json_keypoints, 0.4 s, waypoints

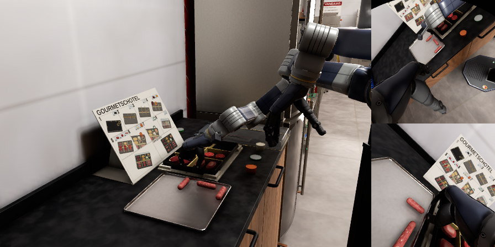R 559 -95 61, 17 -6 -98, 92 -35 18, 14, tips 15 26 124, 16 68 125, 6 43 75, -10 40 66, -22 39 60. L 304 186 272, -30 22 -93, -76 53 37, 96, tips 15 12 123, 21 -106 124, 4 -106 125, -13 -107 122, -28 -104 102. Base. Camera 624 888 549, -5 -95 -31, -100 7 -3
{"right": {"points": [539.3, -87.4, 179.3, 543.5, -88.9, 58.2, 574.9, -101.0, 64.2], "thumb": [15.4, 26.2, 124.1], "index": [15.5, 67.5, 125.3], "middle": [5.9, 43.2, 74.5], "ring": [-10.2, 39.8, 65.6], "little": [-21.5, 39.2, 59.8]}, "left": {"points": [340.0, 159.3, 383.0, 259.6, 216.5, 293.4, 347.8, 155.0, 250.0], "thumb": [15.1, 12.0, 123.1], "index": [21.1, -105.7, 124.2], "middle": [4.0, -106.2, 125.3], "ring": [-12.5, -106.9, 121.5], "little": [-28.1, -104.4, 102.2]}, "base": [0.0, 0.0, 0.000]}

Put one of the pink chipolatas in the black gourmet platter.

{"right": {"points": [551.0, -66.8, 179.4, 557.4, -70.3, 58.4, 586.5, -86.9, 65.2], "thumb": [15.3, 26.6, 124.1], "index": [15.4, 67.6, 125.3], "middle": [5.8, 43.2, 74.7], "ring": [-10.2, 39.7, 65.7], "little": [-21.2, 39.2, 60.1]}, "left": {"points": [340.0, 159.4, 383.3, 259.6, 216.6, 293.7, 347.8, 155.0, 250.3]}, "base": [-0.1, -0.1, 0.000]}
